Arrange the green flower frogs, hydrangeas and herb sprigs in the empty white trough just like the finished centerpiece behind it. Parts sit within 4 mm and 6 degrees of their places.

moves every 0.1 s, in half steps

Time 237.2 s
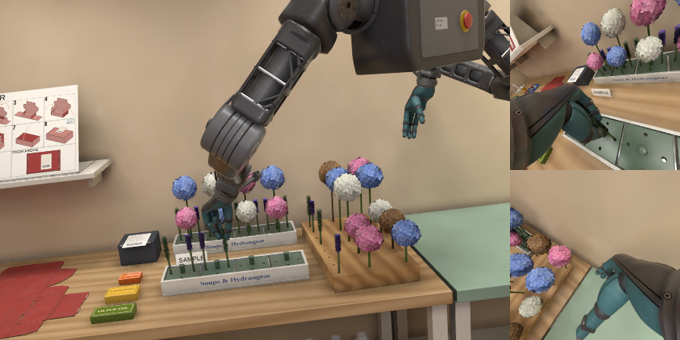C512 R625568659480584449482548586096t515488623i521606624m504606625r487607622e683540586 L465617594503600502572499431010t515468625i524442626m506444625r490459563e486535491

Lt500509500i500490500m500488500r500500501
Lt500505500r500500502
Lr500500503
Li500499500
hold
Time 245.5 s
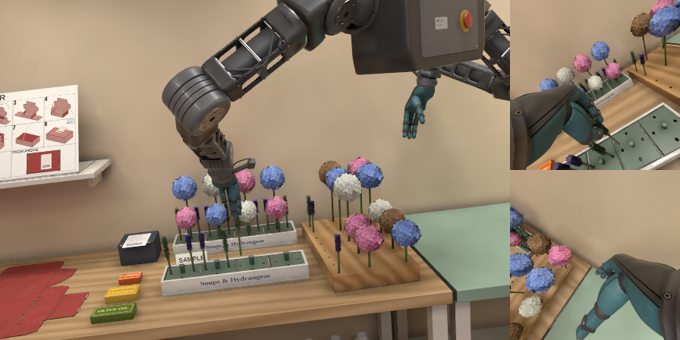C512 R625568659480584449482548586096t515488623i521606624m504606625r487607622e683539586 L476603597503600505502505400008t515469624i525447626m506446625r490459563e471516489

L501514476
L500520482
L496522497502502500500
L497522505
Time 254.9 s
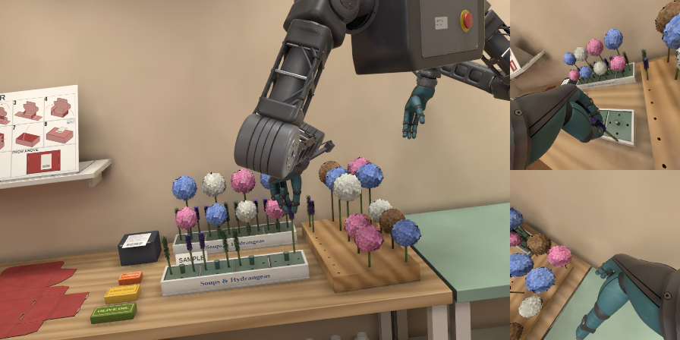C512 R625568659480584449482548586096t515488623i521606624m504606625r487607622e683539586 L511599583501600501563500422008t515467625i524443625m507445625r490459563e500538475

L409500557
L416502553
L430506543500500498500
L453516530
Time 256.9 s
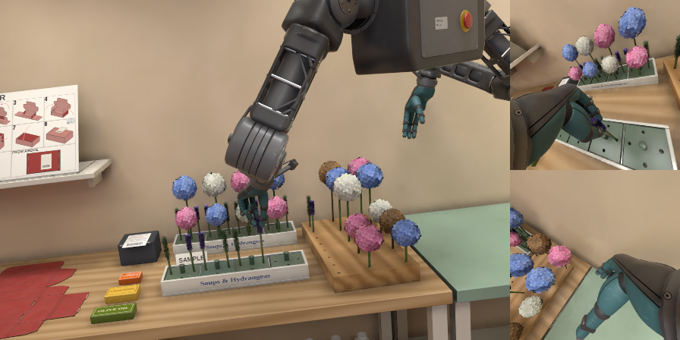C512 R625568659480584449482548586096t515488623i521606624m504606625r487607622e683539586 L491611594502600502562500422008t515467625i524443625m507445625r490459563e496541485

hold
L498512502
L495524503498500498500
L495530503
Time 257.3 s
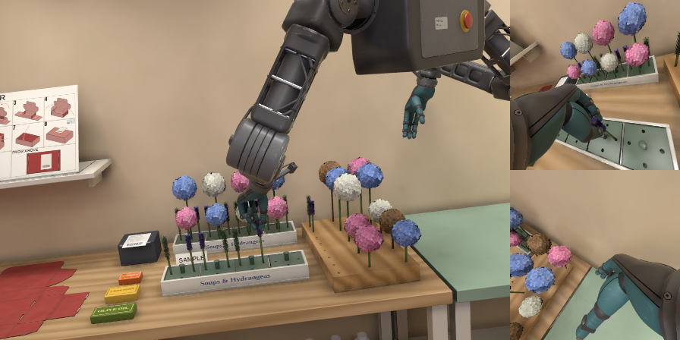C512 R625568659480584449482548586096t515488623i521606624m504606625r487607622e683539586 L490614595503600501562499422008t515467625i524443625m507445625r490459563e497541486

L495528503500500498500e498502510
L498518502e495500507
Le497500504
hold
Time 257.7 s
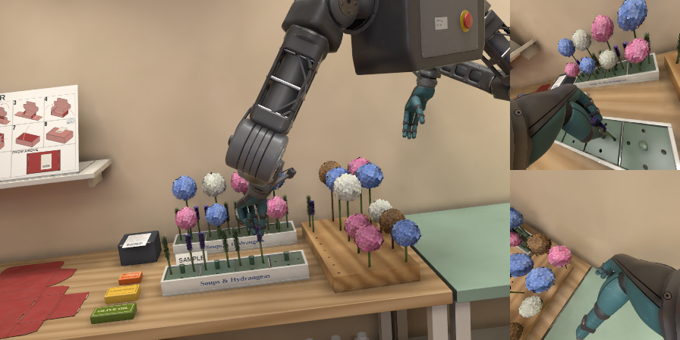C512 R625568659480584449482548586096t515488623i521606624m504606625r487607622e683539586 L490618595504600502562499422008t515467625i524443625m507445625r490459563e496542488

hold
Lt499497499i500501500
Lt500499500i500501500m500501500
Lt500501500i500499500m500499500
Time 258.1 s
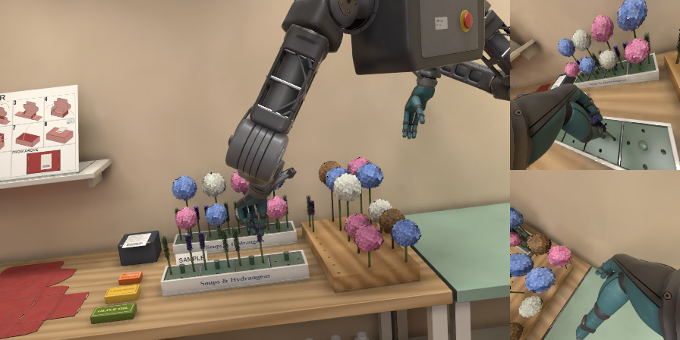C512 R625568659480584449482548586096t515488623i521606624m504606625r487607622e683539586 L490618595504600502562499422008t515467625i524443626m507445626r490459563e497542488

Lt500503500i500497500m500497500
Lt500505500i500494500m500494500
Lt500509500i500490500m500488500r500500501
Lt500505500r500500502
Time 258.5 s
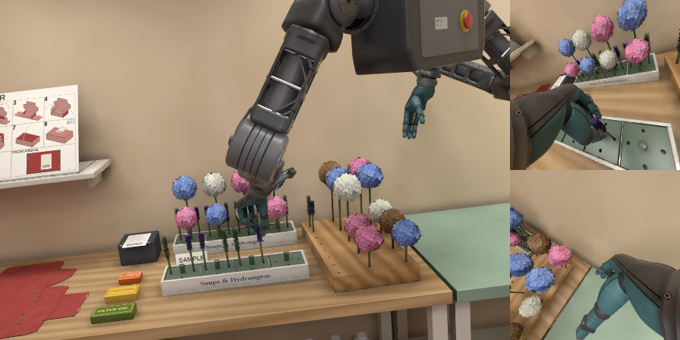C512 R625568659480584449482548586096t515488623i521606624m504606625r487607622e683539586 L490618595504600502562499422023t515474625i524435625m507436625r490459563e497542488

hold
Lr500500502
hold
L500496500
L498476500
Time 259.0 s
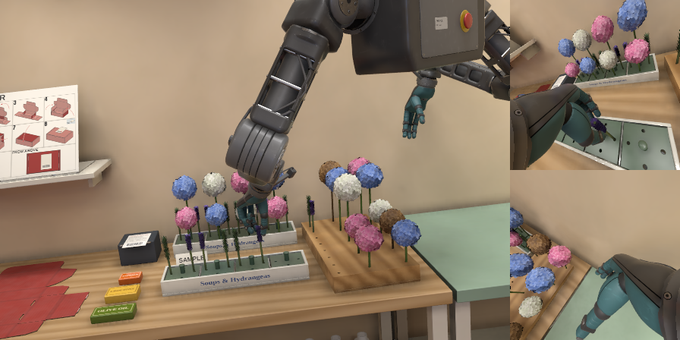C512 R625568659480584449482548586096t515488623i521606624m504606625r487607622e683539586 L490617595504600502562499422028t515475625i524432625m507432625r490459566e496542488

L500458502500502500500
L508458510500504500500
L520470522500508500500
L540478543500514500500
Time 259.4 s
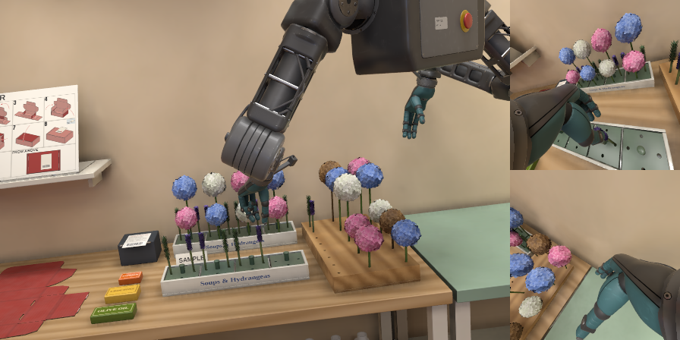C512 R625568659480584449482548586096t515488623i521606624m504606625r487607622e683539586 L492610597504600502560499420028t515475625i524432625m507432625r490459566e495541488

L554480558500518502500
L566480568500520502500
L569480573500522502500
L571482575500522502500e512520572
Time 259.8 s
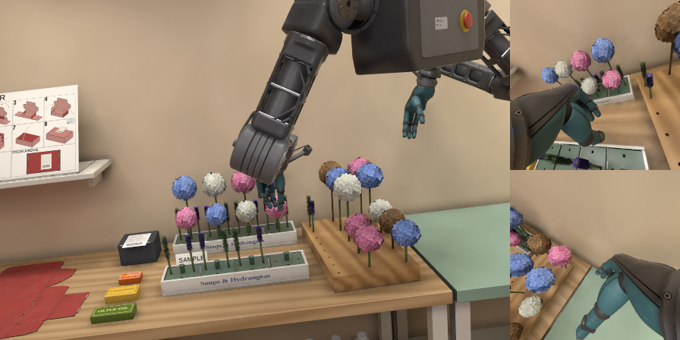C512 R625568659481584449482548586096t515488623i521606624m504606625r487607622e683539586 L507605613503600501546499411028t515475625i524432625m507432625r490459566e498546500

L573482576502524502500e512516574
L571482573502524502500e516514574
L571482575500522502500e519512577
L571484575500522502500e523506580
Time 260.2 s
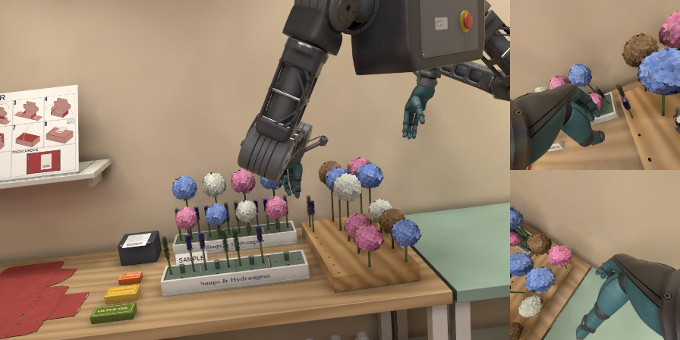C512 R625568659481584449482548586096t515488623i521606624m504606625r487607622e683540586 L522601629501600500530500405028t515475625i524432625m507432625r490459566e501549516

L571484573502522502500e523502578
L562486565502520500500
L550492555500518500500
L534506535500512500500
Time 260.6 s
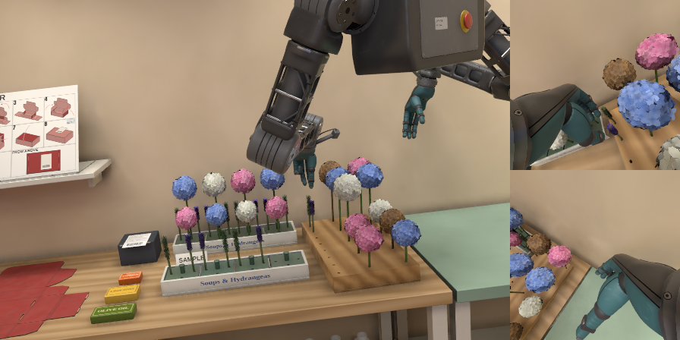C512 R625568659481584449482548586096t515488623i521606624m504606625r487607622e683540586 L534599643500600500516500401028t515475625i524432625m507432625r490459566e506549531

L519518518500506500500
L509516506
hold
hold
hold
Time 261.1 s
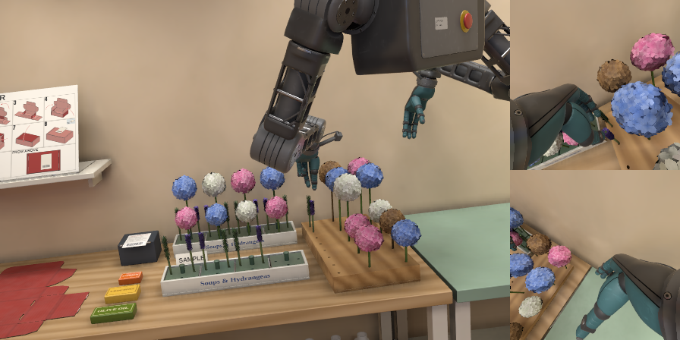C512 R625568659480584449482548586096t515488623i521606624m504606625r487607622e683540586 L536601644500600500515500401028t515475625i524432625m507432625r490459566e508549534

L499522496
L500546492
L500556490
L501554494
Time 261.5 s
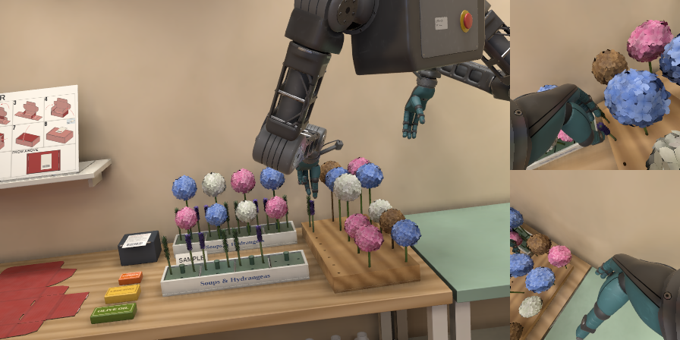C512 R625568659480584449482548586096t515488623i521606624m504606625r487607622e683540586 L536609643500600500515500401028t515475625i524432625m507432625r490459566e509550533

L500550498
L500544498
L498526498
hold
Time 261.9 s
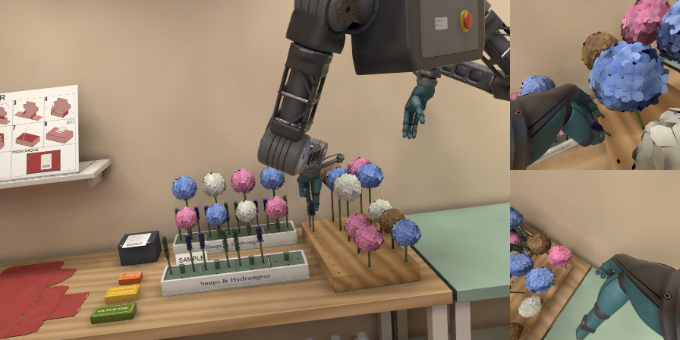C512 R625568659480584449482548586096t515488623i521606624m504606625r487607622e683540586 L536618642500600500515500401028t515475625i524432625m507432625r490459566e512551533

L500500502
hold
Lt500493500i499505500m500505500
hold
Lt500493500i500506500m500505500
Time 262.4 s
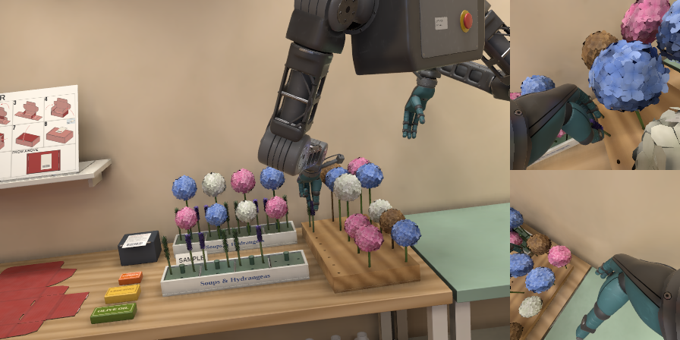C512 R625568659480584449482548586096t515488623i521606624m504606625r487607622e683540586 L536618642500600500515500401020t515470625i524436626m507435626r490459566e512551533

Lt500494500i500506500m500506500
Lt500494500i500505500m500505500
Lt500494500i500506500m500506500
Lt500499499i500506499m499501499
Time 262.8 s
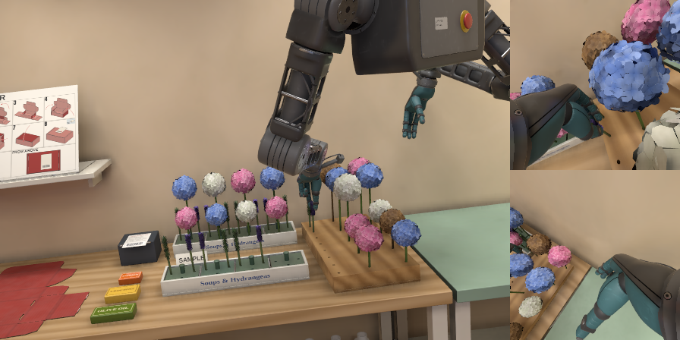C512 R625568659480584449482548586096t515488623i521606624m504606625r487607622e683540586 L536618642500600500515500401009t515465625i524442626m507439626r490459566e512551533

Li500506500
Li500505500
Lt500494499i500500499m500504499r500500499
L500496500r500500498
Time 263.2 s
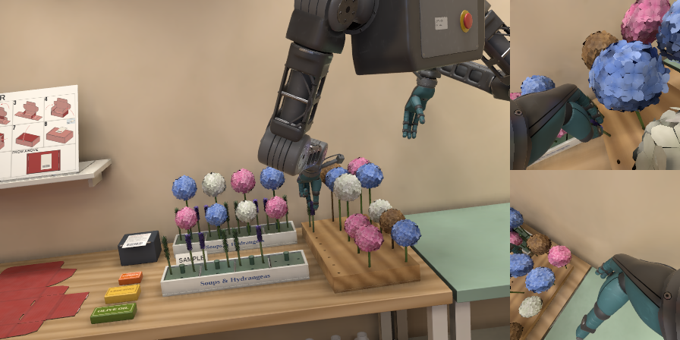C512 R625568659480584449482548586096t515488623i521606624m504606625r487607622e683540586 L536618642500600500515500401007t515465624i524448626m506439625r490459566e512551533

L500478500
L500458500r500500498
L500446500i500499501e482494498
L498444498e480492498
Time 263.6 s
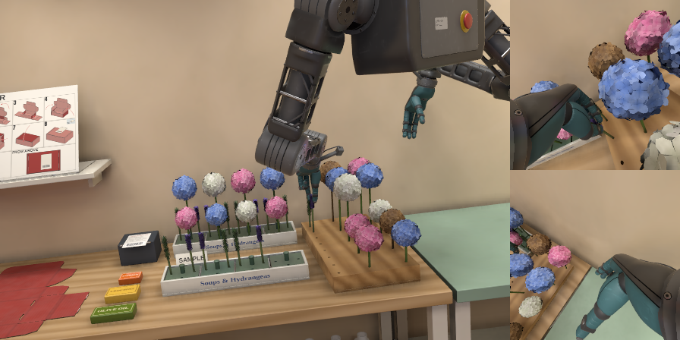C512 R625568659480584449482548586096t515488623i521606624m504606625r487607622e683540586 L536610642500600500515500401006t515463625i524446625m506440626r490459563e510550532

L495452495e483494495
L490462490e482496488
L483470480e479496482
L478476477
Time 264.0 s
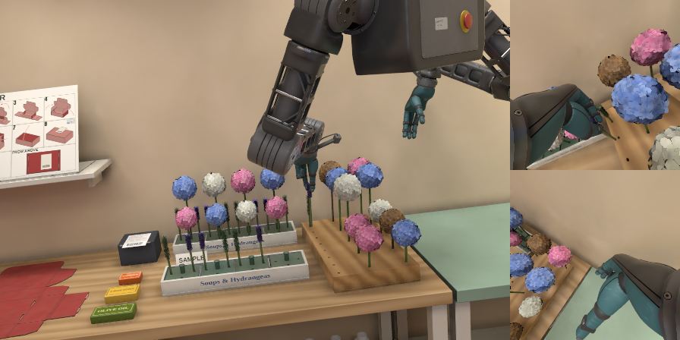C512 R625568659480584449482548586096t515488623i521606624m504606625r487607622e683540586 L534601640500600501515501401005t515463625i524445625m506440626r490459563e505549530

L485488483
hold
L500500500
hold
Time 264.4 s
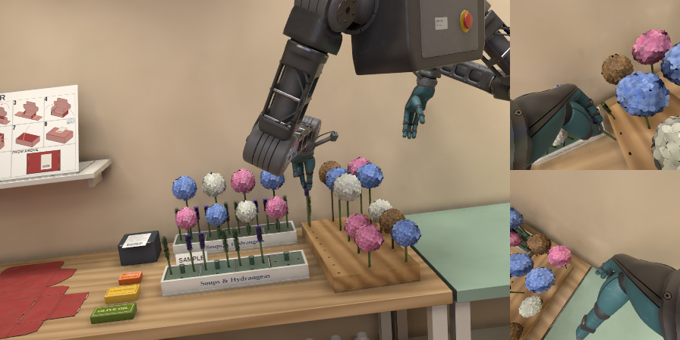C512 R625568659480584449482548586096t515488623i521606624m504606625r487607622e683540586 L532600638500600500515500401005t515463625i524445625m506440626r490459563e504549527

L496500497
L482496478500502500500
L464492454500504498500t498497499r500500499
L446494432498506498500
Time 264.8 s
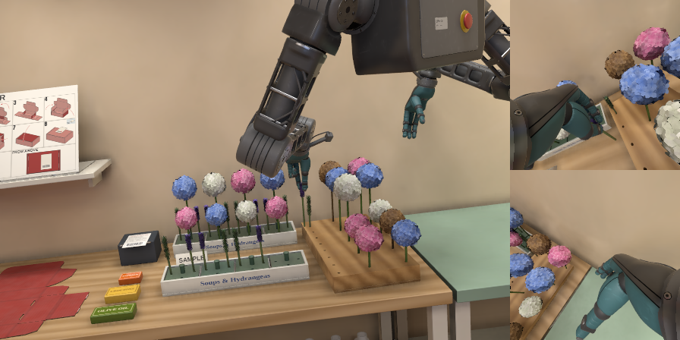C512 R625568659480584449482548586096t515488623i521606624m504606625r487607622e683540586 L527599631500600501513500401005t515463625i524445625m506440626r490459563e500548522

L440498421496508497500
L437498416497508495500
L435500416499508496500e445456418
L435502416499508496500e446448420
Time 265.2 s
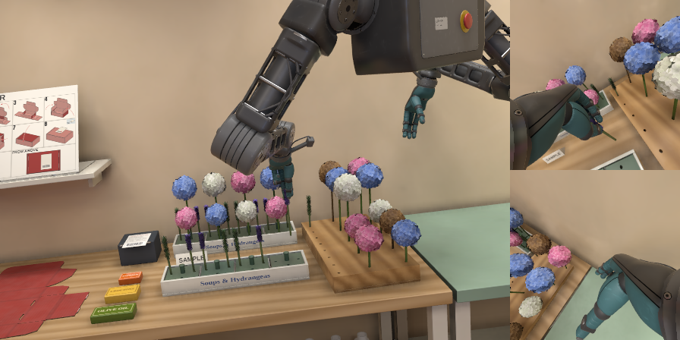C512 R625568659480584449482548586096t515488623i521606624m504606625r487607622e683540586 L515599616503600499508499400006t514463625i524445625m506440626r490459562e489541505

L437502418497508495500e454444424
L445504428e464446434
L455508440498504498500e474454448
L469518459498504498500
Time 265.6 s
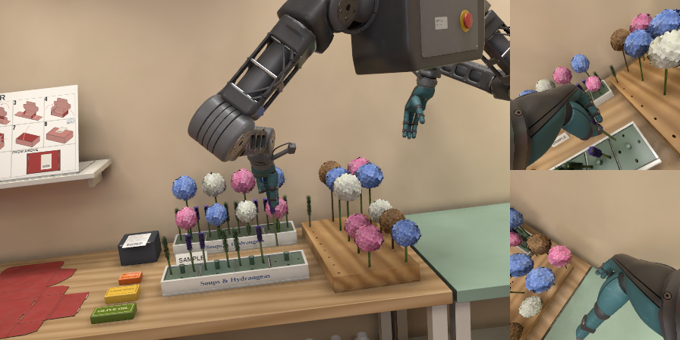C512 R625568659480584449482548586096t515488623i521606624m504606625r487607622e683539586 L502600599505600497503497400006t514463625i524445625m506440626r490459562e481530490

L482524476
L496518491
L498506498
L498500502500502500500
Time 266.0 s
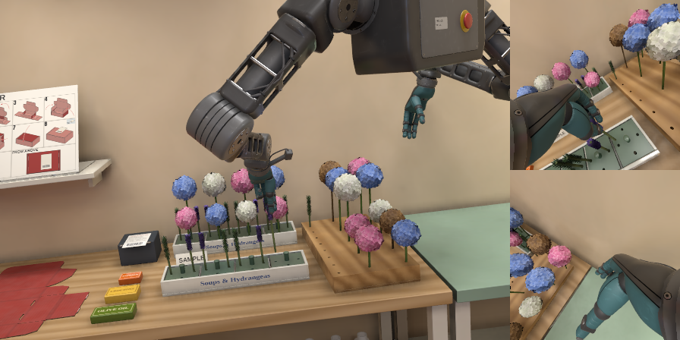C512 R625568659480584449482548586096t515488623i521606624m504606625r487607622e683539586 L501603597505600497502497400006t514463625i524445625m506440626r490459562e481528488

hold
L500500500
L502500498
L502506488
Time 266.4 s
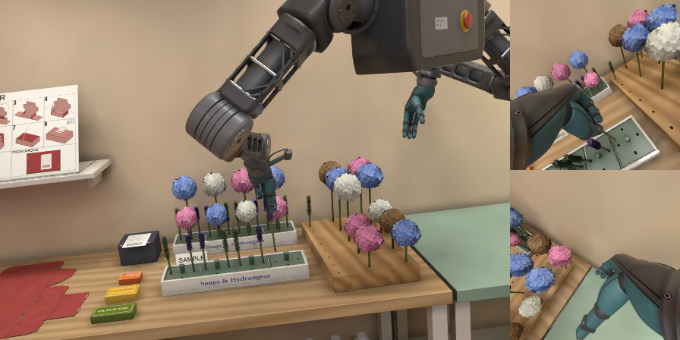C512 R625568659480584449482548586096t515488623i521606624m504606625r487607622e683539586 L501603597505600497501497400006t514463625i524445625m506440626r490459562e480528488

L500512478
L499518484
L498520498
L497522505
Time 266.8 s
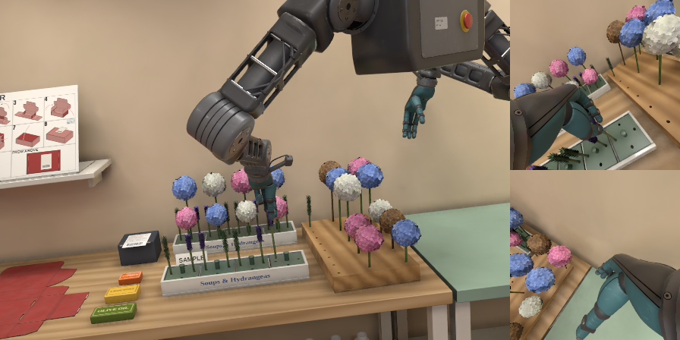C512 R625568659480584449482548586096t515488623i521606624m504606625r487607622e683539586 L501607594505600497501497400006t514463625i524445625m506440626r490459562e481528487

L497520505t500497499
L497520505
L499520504
L500514500
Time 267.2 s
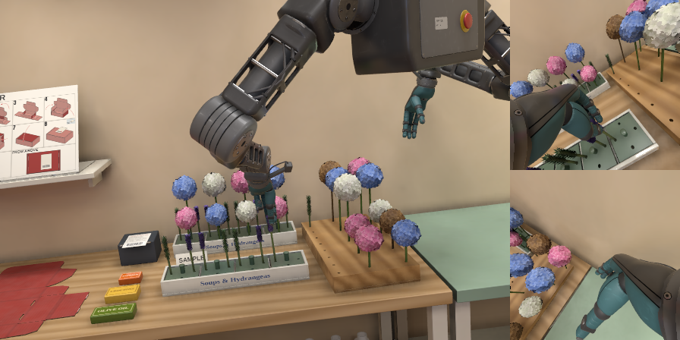C512 R625568659480584449482548586096t515488623i521606624m504606625r487607622e683539586 L500611595506600497501497400006t515463625i524445625m506440626r490459562e482530488

hold
hold
hold
L495512503
L491524504500500498500
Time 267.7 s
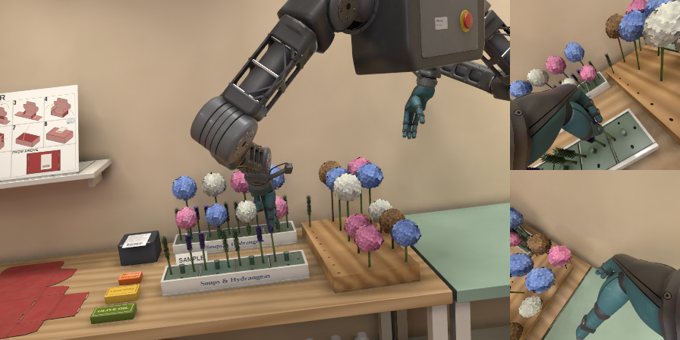C512 R625568659480584449482548586096t515488623i521606624m504606625r487607622e683539586 L500612595505600497501497400006t515463625i524445625m506440626r490459562e482531489

L491528504499500496500
L491526502499498496500
L493516503
L496508501500500500500
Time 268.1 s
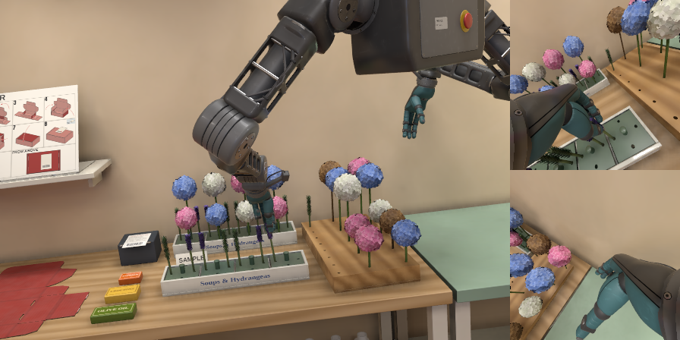C512 R625568659480584449482548586096t515488623i521606624m504606625r487607622e683539586 L499617596508600497502497400006t515463625i524445625m506440626r490459562e483532491

L498504500
hold
Lt499497499m500503499
Lt500499500m500501500
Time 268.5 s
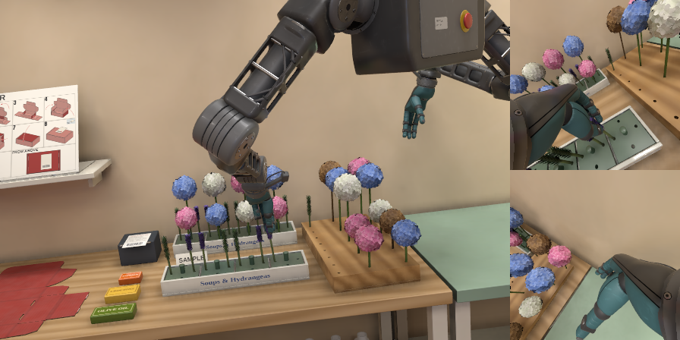C512 R625568659480584449482548586096t515488623i521606624m504606625r487607622e683539586 L498617596508600497502497400006t516463625i524445625m506440626r490459562e483532491

Lt500501500i500499500m500499500
Lt500503500i500496500m500497500
Lt500505500i500494500m500495500
Lt499511499i500488500m500490499r500500502
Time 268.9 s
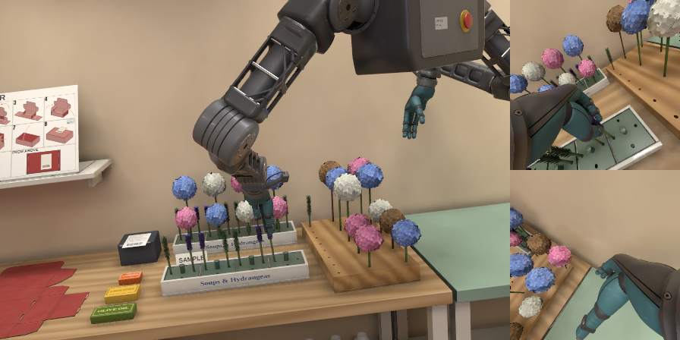C512 R625568659480584449482548586096t515488623i521606624m504606625r487607622e683539586 L498618596508600497502497400010t516466625i524443625m506438626r490459562e483532491

Lt499509499m500494499r500500503
Lt499505500m500498500
Lr500500502
Lm500501500
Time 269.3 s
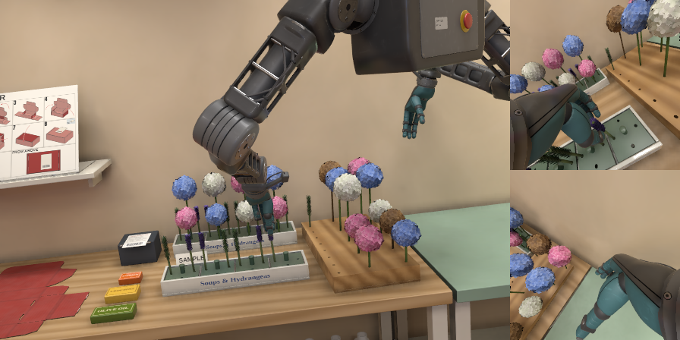C512 R625568659480584449482548586096t515488623i521606624m504606625r487607622e683539586 L498618596508600497502497400028t515475624i524433625m506432626r490459565e483532491

L500494500
L498474502
L497456504
L505456515
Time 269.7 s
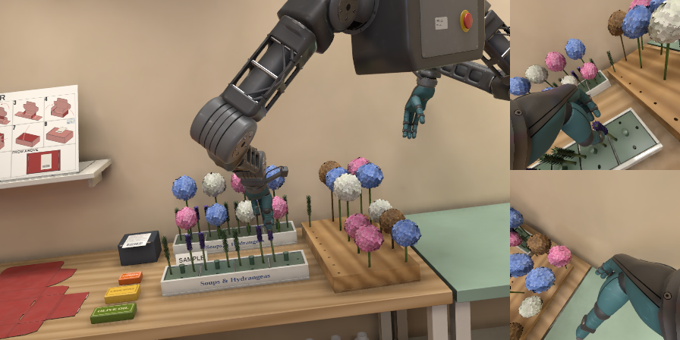C512 R625568659480584449482548586096t515488623i521606624m504606625r487607622e683539586 L498613596508600497502497400027t515474625i524432625m506432625r490459566e482530490

L518468532500498500500
L534476556500496502500
L544476574501496504500
L552476586501496504500
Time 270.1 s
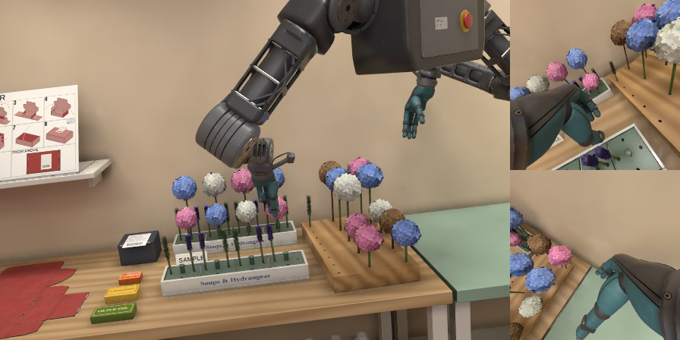C512 R625568659480584449482548586096t515488623i521606624m504606625r487607622e683539586 L504606607506600497504497400027t515474625i524432625m506432625r490459566e484535498

L554478590501494504500
L555482594501494504500e536536587
L555484594503494505500e537530591
L555484594503494505500
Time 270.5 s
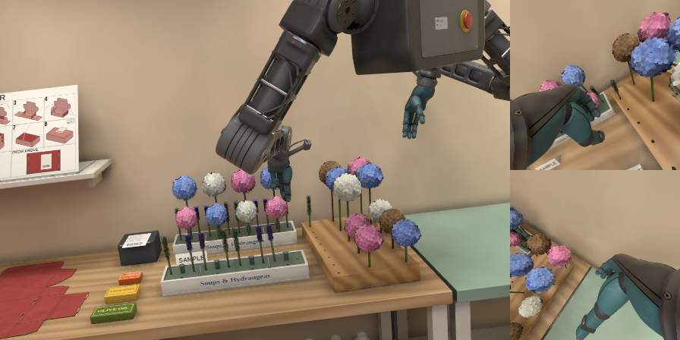C512 R625568659481584449482548586096t515488623i521606624m504606625r487607622e683540586 L516602627503600499508498400027t515474625i524432625m506432625r490459566e492543516

L555486592502494502500
L552486596502494502500
L551488594501494504500
L549490583503496505500
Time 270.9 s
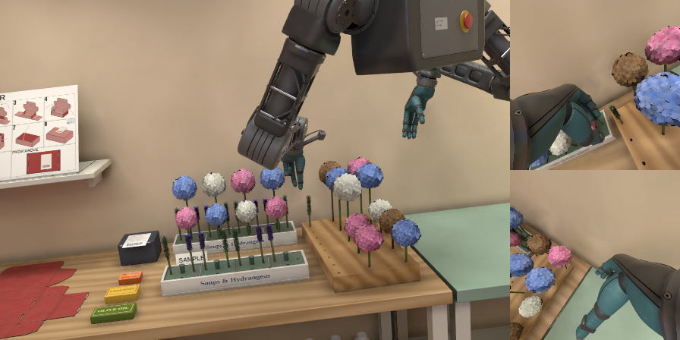C512 R625568659481584449482548586096t515488623i521606624m504606625r487607622e683540586 L527599647501600499513499401027t515474625i524432625m506432625r490459566e503546536

L541494569501496504500
L527508548
L515518527
L504516509502500500500
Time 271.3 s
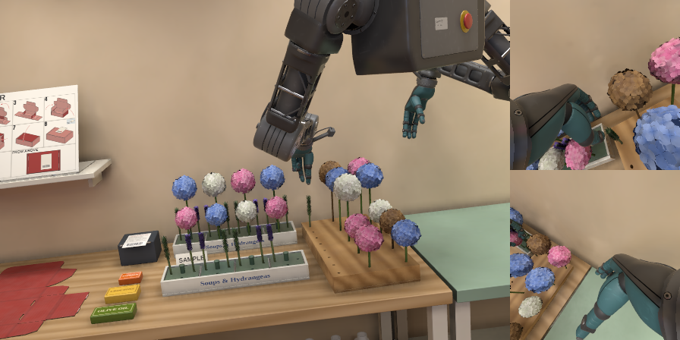C512 R625568659481584449482548586096t515488623i521606624m504606625r487607622e683540586 L533601658499600499515500401027t515474625i524432625m506432625r490459566e510545547

hold
L500500500
hold
L500504500
L498524500
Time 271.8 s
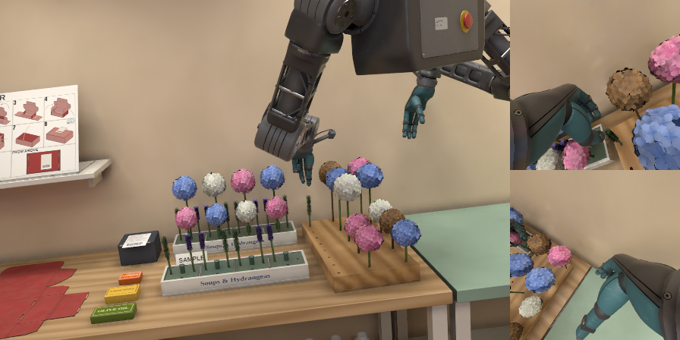C512 R625568659480584449482548586096t515488623i521606624m504606625r487607622e683540586 L534601659499600500514501401027t515474625i524432625m506432625r490459566e511545547

L498544500500498500500
L498554498e509500504
L498552500
L496548501
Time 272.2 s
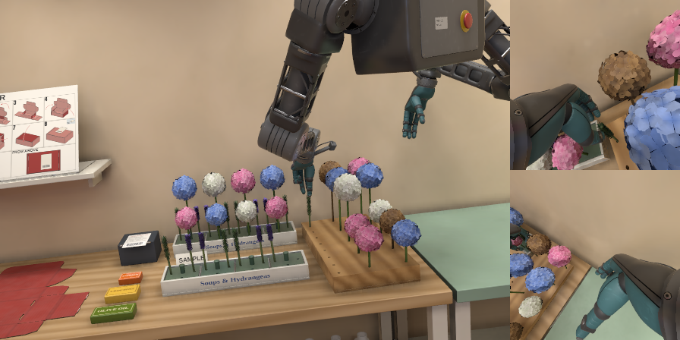C512 R625568659480584449482548586096t515488623i521606624m504606625r487607622e683539586 L533612659499600500515500401027t515474625i524432625m506432625r490459566e513545548

L500544500
L500526500
hold
L500500500
